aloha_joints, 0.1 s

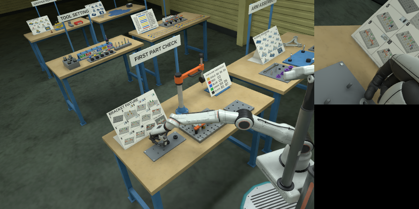R joints -62 58 41 -29 50 12, 485 771 14, 2 4 -100, 70 71 4, 6, tips 24 44 155, 26 82 156, 9 62 94, -14 58 84, -30 58 76. Torso joints 406. Base. Camera -709 918 1211, 81 -13 -57, -25 -96 -14
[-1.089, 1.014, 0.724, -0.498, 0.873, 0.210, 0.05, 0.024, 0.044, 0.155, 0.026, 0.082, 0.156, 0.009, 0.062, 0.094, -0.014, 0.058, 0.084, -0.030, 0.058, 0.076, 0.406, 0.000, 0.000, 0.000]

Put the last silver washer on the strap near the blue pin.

[-1.089, 1.011, 0.713, -0.499, 0.889, 0.200, 0.00, 0.025, 0.048, 0.153, 0.026, 0.078, 0.155, 0.009, 0.063, 0.093, -0.015, 0.059, 0.084, -0.030, 0.058, 0.075, 0.406, 0.000, 0.000, 0.000]
